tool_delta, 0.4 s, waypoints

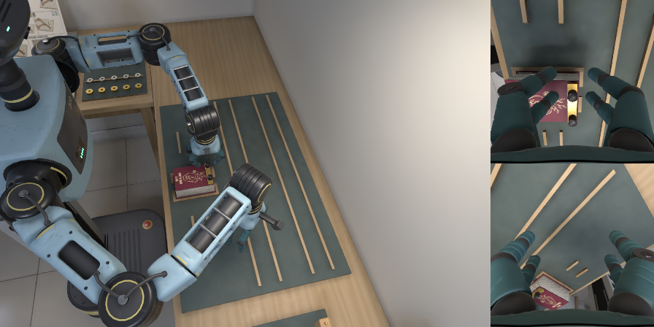R 40 780 343, 0 100 0, -53 0 -85, 93, tips 19 -55 131, 19 55 131, -19 55 131, -19 -55 131. L -87 825 599, -4 98 17, 97 0 23, 38, tips 19 27 131, 19 -27 131, -19 -27 131, -19 27 131. Base. Camera 1711, 4 82 58, 100 -5 0

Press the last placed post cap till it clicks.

R500500500500500500499i500500500m500500500r500500500 L502501484500501500490t500495500i500505500m500504500r500495500 B500500500
